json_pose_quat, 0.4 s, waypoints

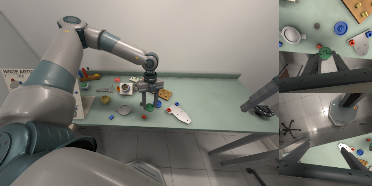R 440 -282 299, 0 0 -100, 0 100 0, 128. L 442 114 104, -22 -16 -96, 62 -78 -2, 54. Base. Head 25 47. Camera 127 34 562, 62 29 -73, 43 -90 0
{"right": {"position": [0.440, -0.282, 0.299], "rotation": [0.001, 0.000, -1.000, 0.000], "gripper": 0.128}, "left": {"position": [0.442, 0.114, 0.104], "rotation": [0.038, 0.935, 0.328, -0.133], "gripper": 0.054}, "base": [0.000, 0.000, 0.000], "head": [0.442, 0.817]}

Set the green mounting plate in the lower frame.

{"left": {"position": [0.517, -0.036, 0.078], "rotation": [0.066, 0.866, 0.481, -0.120], "gripper": 0.044}}
